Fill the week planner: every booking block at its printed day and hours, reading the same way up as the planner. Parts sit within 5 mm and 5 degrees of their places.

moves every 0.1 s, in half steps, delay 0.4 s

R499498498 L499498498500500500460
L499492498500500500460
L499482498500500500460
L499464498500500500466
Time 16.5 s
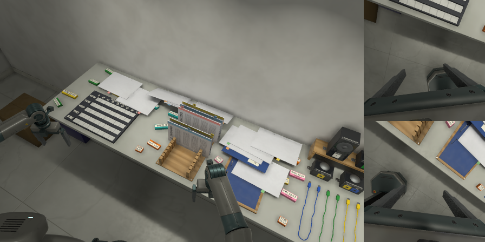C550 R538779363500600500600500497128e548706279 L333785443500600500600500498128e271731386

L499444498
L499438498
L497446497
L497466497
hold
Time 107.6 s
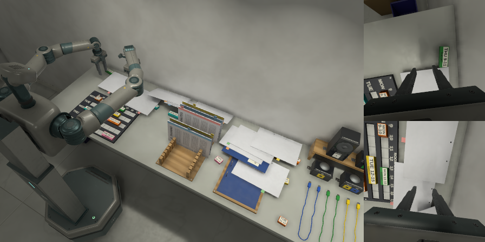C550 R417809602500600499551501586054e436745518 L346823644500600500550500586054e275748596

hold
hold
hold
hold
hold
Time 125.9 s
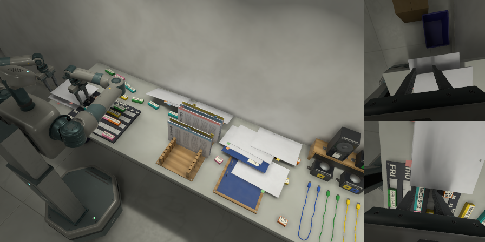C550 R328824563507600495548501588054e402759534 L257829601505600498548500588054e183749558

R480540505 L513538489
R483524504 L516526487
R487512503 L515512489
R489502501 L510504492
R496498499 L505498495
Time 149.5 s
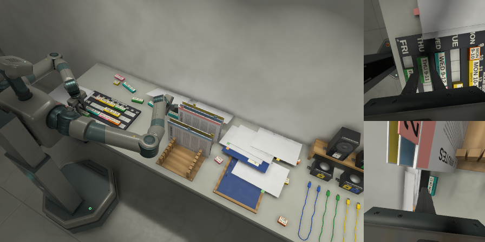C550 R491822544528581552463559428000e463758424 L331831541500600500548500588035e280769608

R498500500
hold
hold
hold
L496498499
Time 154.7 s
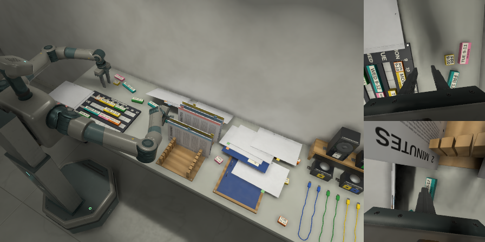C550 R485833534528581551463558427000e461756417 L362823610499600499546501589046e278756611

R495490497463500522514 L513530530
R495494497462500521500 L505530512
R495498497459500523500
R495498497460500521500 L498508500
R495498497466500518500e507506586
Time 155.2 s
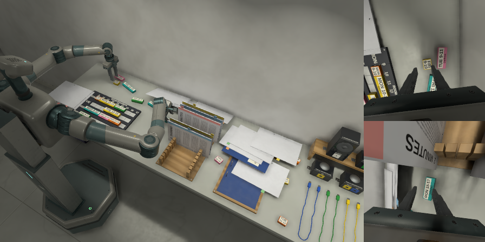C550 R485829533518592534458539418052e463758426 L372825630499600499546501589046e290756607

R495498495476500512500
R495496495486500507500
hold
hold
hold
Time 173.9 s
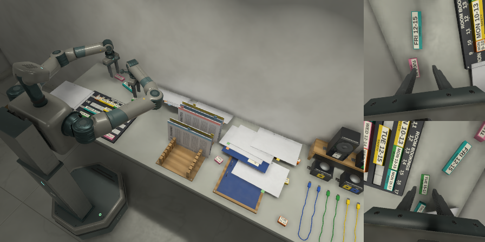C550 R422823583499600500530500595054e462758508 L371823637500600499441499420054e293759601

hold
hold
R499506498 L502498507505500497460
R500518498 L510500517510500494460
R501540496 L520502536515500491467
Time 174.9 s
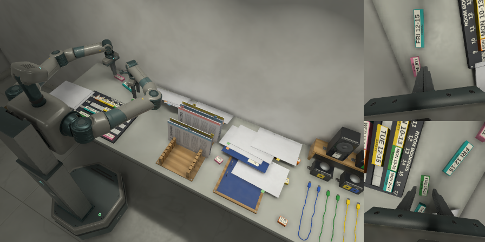C550 R422827583499600500530500595054e462761507 L372823641503600505441506420000e294759601

R499518498 L501514504512500493500
hold
hold
hold
hold
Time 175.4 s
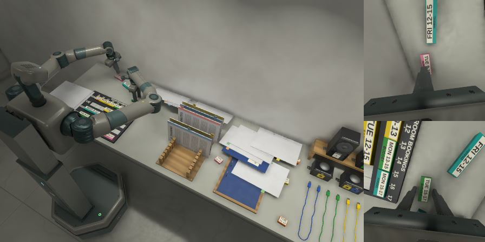C550 R422838582499600500529500596054e461767507 L376827649508598516441518421000e293762600

R500498498500500500460
R499498498500500500460
R499498498500500500460
R498498500500500500490
R498498500500500500490
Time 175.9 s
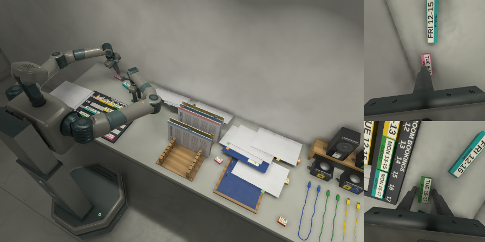C550 R422839582499600500529500596049e461768507 L376828649510598518442521422000e291763601

R500498500500500500490
R500498498
hold
R499492498
R499482498
R499460498
R499436498
R499406498e504448507
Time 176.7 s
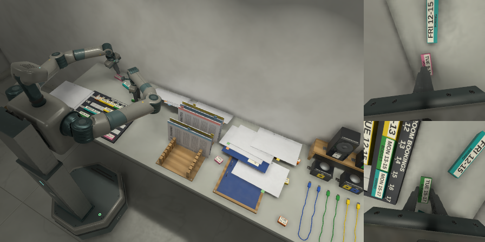C550 R422839582499600500529501596035e461767507 L376828649510598518442521421000e291763601

R500382500e504434509
R498372493e504430507
R493376486500502500500
R486402465500504500500
R478440443500506500500
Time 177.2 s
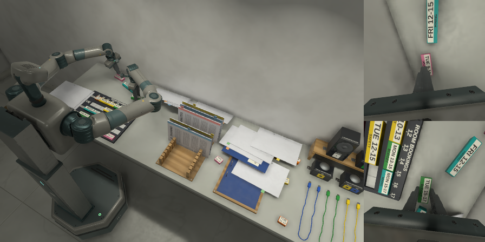C550 R422830582499600500529500596035e462763507 L376828649510598518442521422000e291763601

R468482417498510500500
R459514396498512500500
R454536383498514501500
R451548376500516502500e532534446
R451554376500516502500
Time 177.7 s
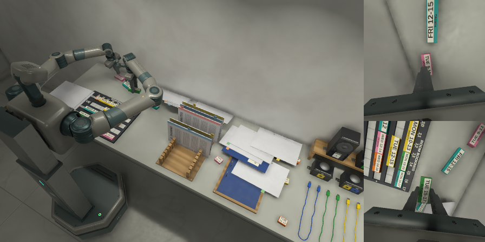C550 R420807578500600501531500595035e464750505 L376828649510598518442521421000e291763601

R449558377498516501500
R454560389498514501500
R461564410498510501500
R473560437498508501500
R485552463
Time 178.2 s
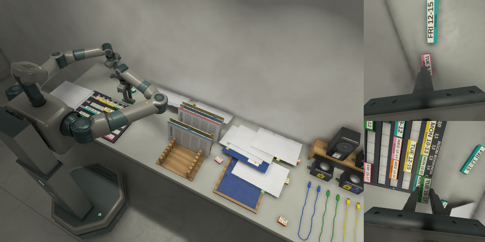C550 R411814554500600501540499591035e472756495 L376828649510598518442521422000e291763601

R492540482
R498528493
R499518498
hold
hold
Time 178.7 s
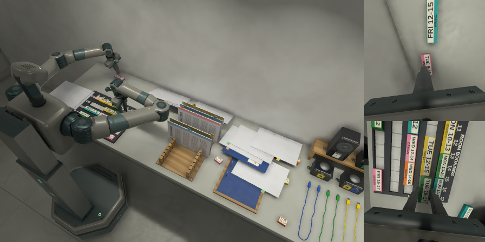C550 R404827537499600500547500588035e474765489 L376828649510598518442521422000e291763601

hold
hold
hold
hold
hold
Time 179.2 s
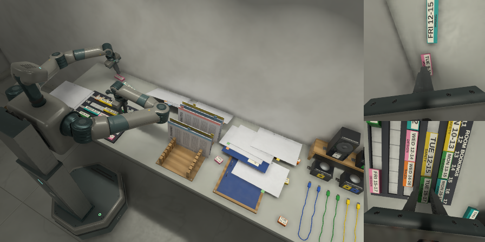C550 R404831536499600500548501588035e474767488 L376828649510598518442521422000e292763601

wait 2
R501498494
R504500493
R504504493
R501508496
R499512498
R498514500
R496512501
R493508502
R493508502
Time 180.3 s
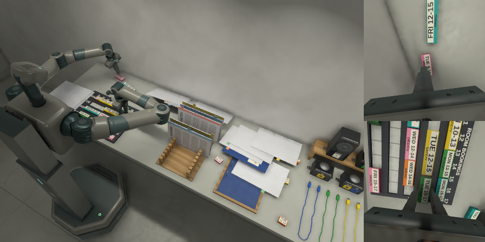C550 R405832535499600500548501588035e474768487 L376828649510598518442521422000e291763601

R496512501
R499514498
R503512497
R503508497
hold
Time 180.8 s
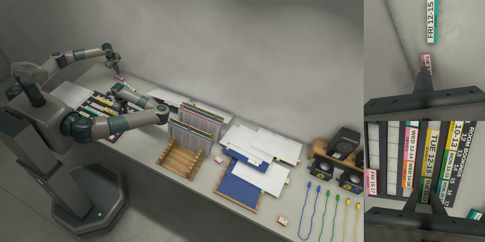C550 R404835536499600500547501588035e473770487 L376828649510598518442521422000e291763601

hold
hold
R499498498500500498519 L502508499
L504518499
L506534501
R500496498 L505540503
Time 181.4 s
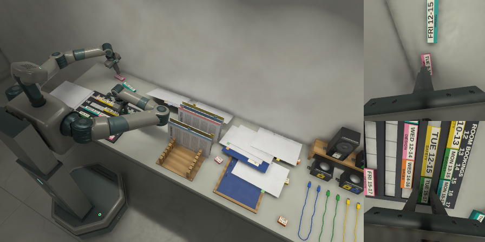C550 R404837536499600500548501588035e473771486 L376828649510598518442521422000e292763601

R500488498 L503536503
R500476500 L501526502
R500452500 L497514497
R507430504502500499500 L494506490
R532416521512504495500 L490502483
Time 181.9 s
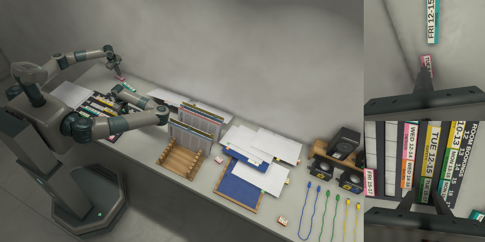C550 R404837536500600500548500588054e473771487 L377833649510598518442521421000e293765600

R560416538521506489460 L486502476
R588426558531510485460e527446459 L485502478500500502500
R605438566534510482464 L488500481
R613444573536512482500 L493490488
R617448574536512482500 L496478493498500501500
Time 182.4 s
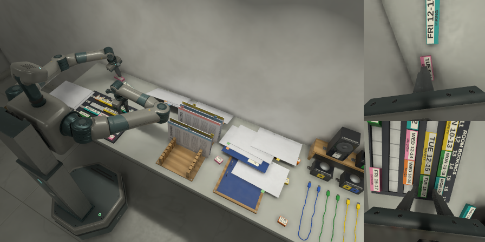C550 R406827537501600502548498588054e475765487 L377836649510598518442521422000e293767600

R617450574535512484500 L497466495493500502500
R616458571535512484500 L497462495490500506540
R603476564537510485500 L496466493485500509540
R587500555537508485500 L494472492483500510540
R562538541536504482500 L494480490481500512514
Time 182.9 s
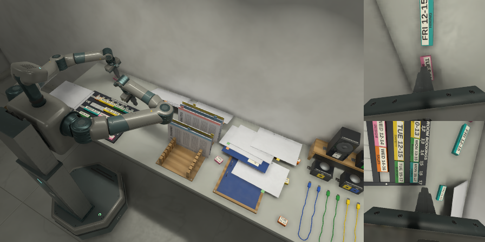C550 R430812553514595527553469579000e481755475 L375835645509598518441520421000e290766600

R537570526534502482500 L492490490478500513500
R515586512524500488500e497562472 L494496490483498510500
R501584504514500493500e493554486
R498564500e493536496
R494546499 L496496499
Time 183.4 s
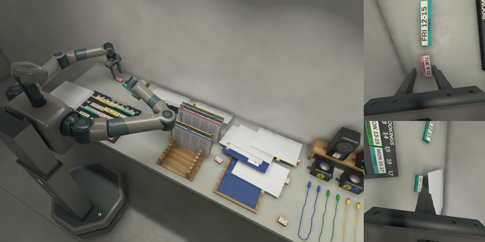C550 R450812565526583549553445565000e484761465 L374829644503600506441506420054e298762600

hold
R496510499
hold
hold
hold
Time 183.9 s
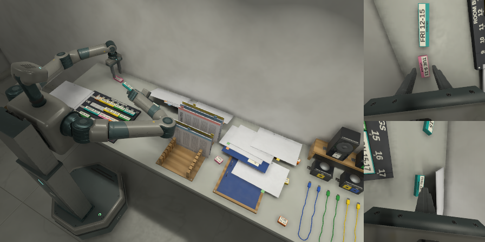C550 R451827566530578556551438559000e483769462 L374829643499600500441500419054e301761599

R500504502498498500500 L498508500
R502510507499498498500 L498520500
R508524517 L498538500
R511532523500502500500 L498548500
R511534523 L498546500
R510528519 L497536497
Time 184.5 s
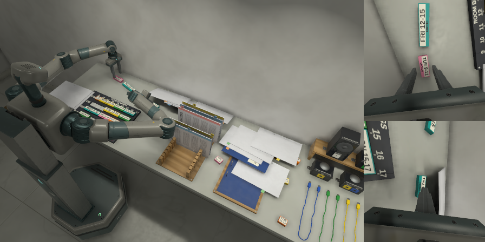C550 R451828567530578556551438560000e483769462 L374829643499600500441500419054e301761599

R507520512 L499520498
R502514507502500500500 L499508498500500498460
R497508497 L499500498500500498460
R489506485 L496498499500500500460
R481506468 L498498500500500500490
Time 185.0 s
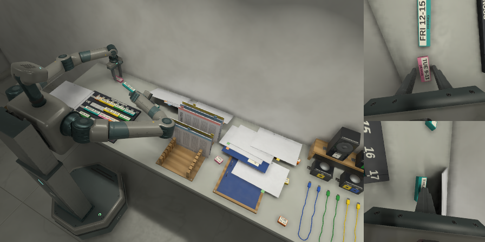C550 R453834571530578555551438560000e481772465 L374838644499600500441499419054e302766598

R475506454 L498498500500500500490
R471506445 L499498498500500500490
R469506443 L499496498
R473506452 L499488498
R478504463e502498490 L498474500
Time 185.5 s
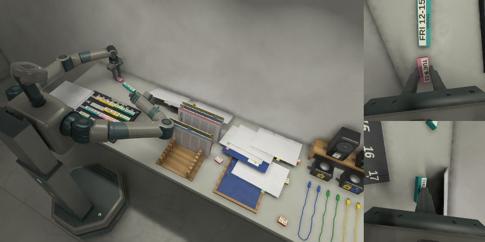C550 R452835569530577556551437559000e482774463 L374839644500600500441500419035e302766598

R487498478495500503500 L499450498
R493492488 L496428493500506500500
R495484495493500504500 L489422477500526500500
R497478497490500506500 L480430458500546500500
R497476497485500509500 L471450437500568500500
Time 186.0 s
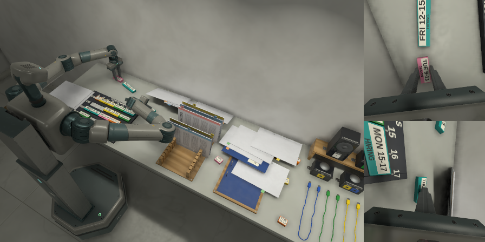C550 R447835560530577556551437559000e482775459 L374838644500600500441500419035e302766598

R497478497481500510500 L466472423498584500500
R497480497476500512500 L464488416498594501500
R496480499474500514540 L464496414498596501500
R497482497469500517540 L463500412498598501500
R497484495466500518540 L463500412498598500500
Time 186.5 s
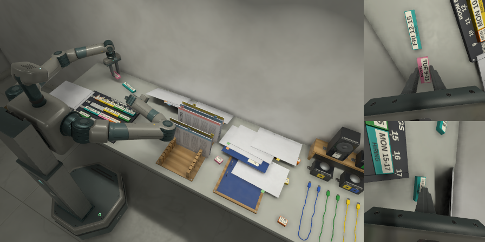C550 R447832559527582550553444563000e483770461 L371823636500600501421501439035e291759601

R497490495464500520514 L463500410498598500500
R497494495462500521500 L463500410498598500500
R497498497459500523500 L463500410498598501500
R495498497459500523500 L465500412498598501500
R495500495466500518500 L465500412498598501500
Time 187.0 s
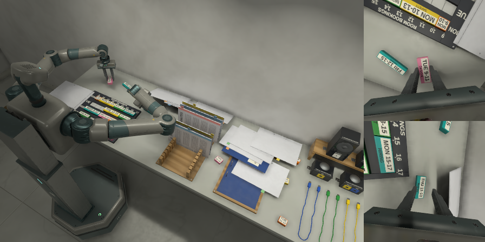C550 R446829558518592534558462572052e483765466 L365823620500600501400500499035e281760602

R495498495476500512500 L465500412498598501500
L463498412498598501500e477494500
R497496497495500503500 L463498412498598501500
R499498498 L463498412498598500500
L465498412498598500500
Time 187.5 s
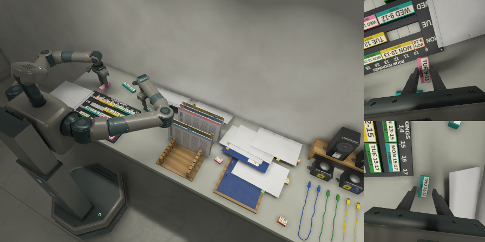C550 R446829558503600505561494579054e480761477 L358823601500600501425499566035e272760602

L464500414498596500500
L466504417500594502500
L469516426500582502500
L475526438500568502500
L484532459498544501500
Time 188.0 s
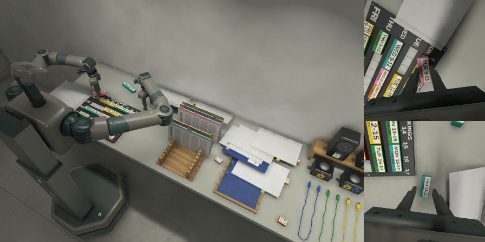C550 R446829557500600500561500579054e479761479 L350823581501600501495499600035e267759602

L491532479498524500500
L494528490
L497522497
L498514500
Le500496500
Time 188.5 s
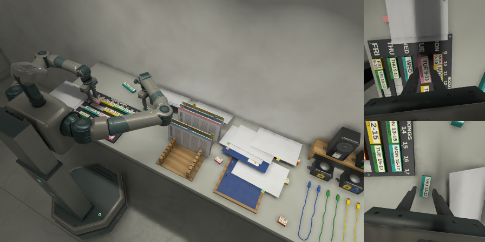C550 R446829557500600500561500579054e479761479 L345827568500600500545500589035e267763601

hold
hold
L499498498
hold
hold
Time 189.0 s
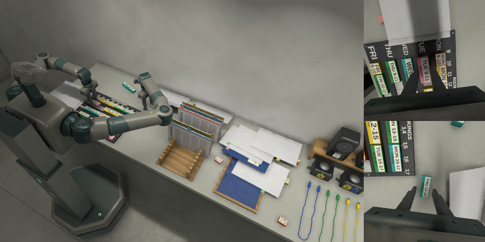C550 R446829557500600500561500579054e479761479 L344831567500600500547500588035e266765601

L500502500
L500506502
L500512502
L500516500
L499520498
L499520498
L498516500
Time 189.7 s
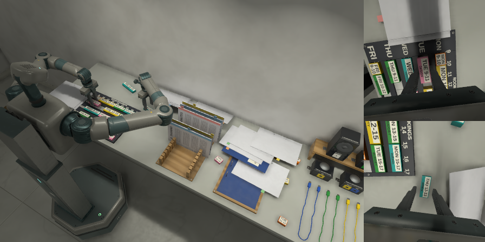C550 R446829557500600500561500579054e479761479 L344832568500600500547500588035e266765601

L496512501
hold
hold
hold
hold
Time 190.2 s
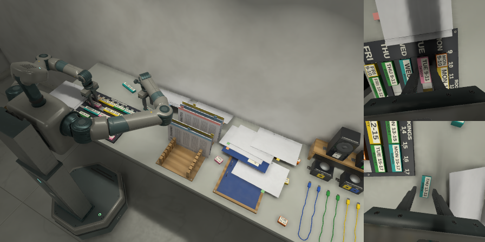C550 R446829557500600500561500579054e479761479 L344836568500600500547500588035e266767601

R500508500 L499498498500500500519
R500518500500498500500
R500536502
R501546502e495520505
R500546500e495518505 L500490500
R500536500 L500478500
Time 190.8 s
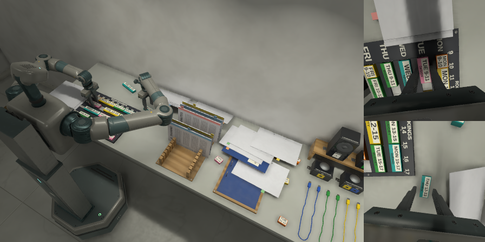C550 R446830558500600500561500579054e479762479 L344837568500600500547500588051e266767601

R498520500 L500456500
R499508498500500498460 L503438503
R499500498500500500460 L518432517500504500500
R499498498500500500461 L537438532500506500500
L562458555500510500500
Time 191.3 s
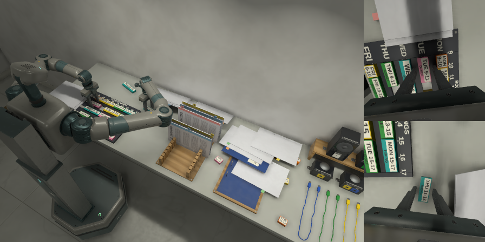C550 R446838558500600500561500580054e478765479 L344836568500600500547500588054e266767601

L581478570500510500500
L591492579500512500500
R500496500 L596496585502514500500
R498488500 L596498585502514499500
R498474500 L597498587502514499500
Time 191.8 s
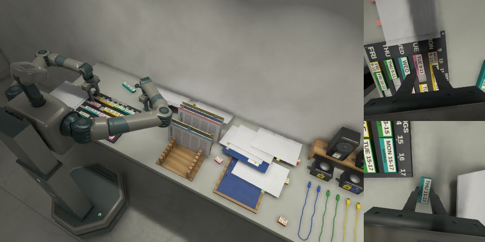C550 R446839558500600500561500580035e478765479 L350824573500600500550500587054e270759602

R499448498 L597498587502514499500
R499424498 L597498587502514499500
R499396498 L596498585502514499500
R497378497 L596500585502514499500
R490378491 L591502581503512497500
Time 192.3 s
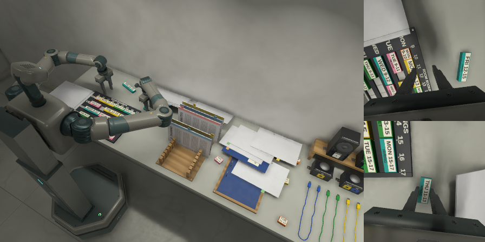C550 R446838558500600500561500580035e478765480 L370823591499600499558501581054e286758602

R478394480500498500500e503446503 L582506575503512497500
R459434460500496500500 L563516560
R437472438500492500500 L543524542502506499500
R420506419498490500500 L523530522
R409524411498490501500 L510528511
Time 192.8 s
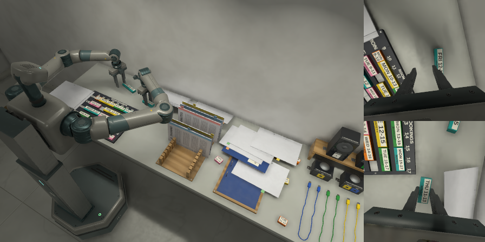C550 R446815557500600500561500580035e480753479 L392823611500600499567501575054e310756597

R405534405498490501500 L500518502
R401540402500490502500 L498508500
R401540402500488502500e500528492
R405540405500490502500e495524503
R412534415498490501500
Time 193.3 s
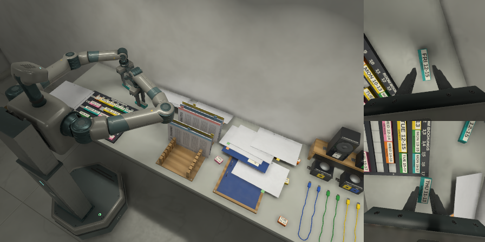C550 R434811545501600501556499583035e481752475 L400828618500600499569501572054e318757594

R424530427498492501500
R444522446498494501500
R462514463
R478506480
R490502489500498500500
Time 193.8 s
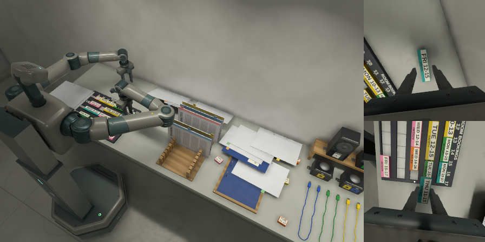C550 R414819525501600501550499587035e481757474 L400829618500600500569500572054e318758594

hold
hold
hold
L497508497
L497518497
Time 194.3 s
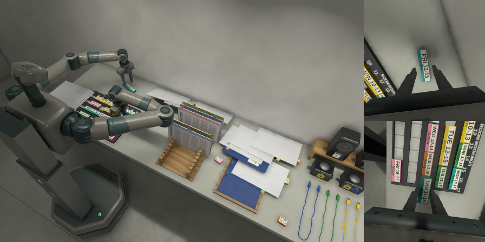C550 R407823517500600500547500588035e480761476 L400829618500600500569500572054e318758594

L497536497
L497546497
L497544497
L498534500
R496498499 L498520500
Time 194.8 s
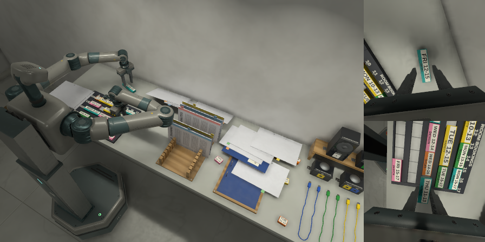C550 R407823517500600500547500588035e480761476 L400832618500600500569500572054e318760593

hold
hold
hold
L496498499500500500460
L496498499500500500460
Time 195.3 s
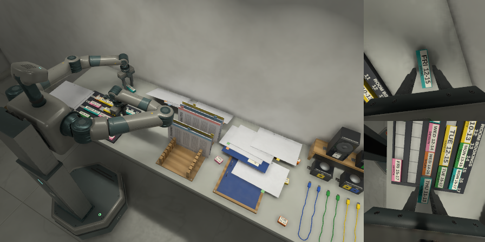C550 R407823517500600500547500588035e480761476 L400839618500600500569500572054e319763593

L496498499500500500460
L498498500500500500490
L499498498500500500490
L499498498500500500490
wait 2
L498492500
L496482499
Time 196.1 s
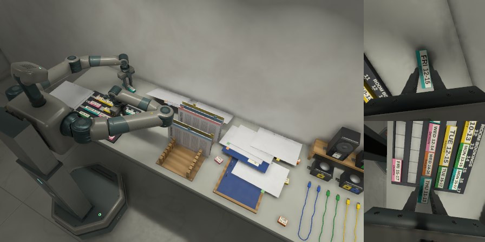C550 R407823517500600500547500588035e480761476 L400839618500600500569500572035e319764593

L496462499
L494436499
L480422491
L458422477500498500500
L427438463500494500500
L402462448500492500500
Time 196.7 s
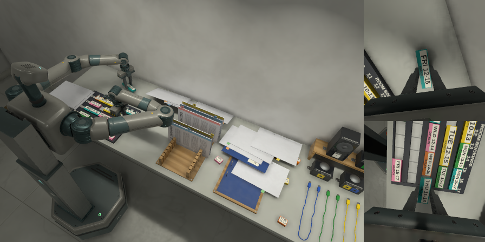C550 R407823517500600500547500588035e480761476 L400836618500600500569500572035e318762593

R491498502 L383482441498490500500
R484498504 L374494435498488501500
R469498507 L372498434498488501500
R449498512 L371500432498488501500
R425498518 L371500432498490501500
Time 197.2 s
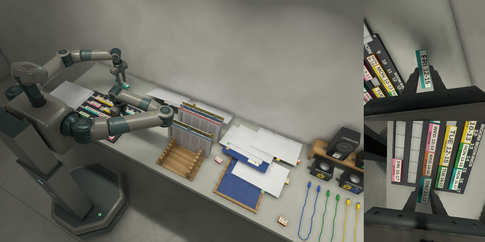C550 R406823517500600500547500588035e480761476 L385823610501600501566499575035e300756600

R401498524 L371500432498490501500
R386498526 L372500434498490501500e385502497
R377498528 L373500432498488501500e384498493
R375498530 L373500432498488501500
R373498529 L373498430498488501500
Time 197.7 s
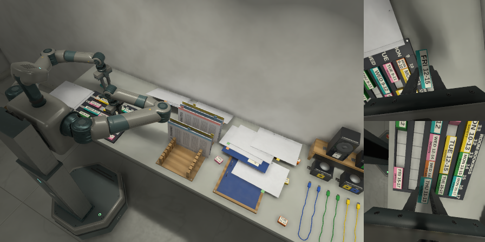C550 R395823520500600500547500588035e473762491 L359823596501600501560499580035e273757602

R375498530 L375498433498490501500
R377500528 L375498433500490502500
R393510524 L382500437500490502500
R417524518 L397500443500490502500
R446532511 L419500452498492501500
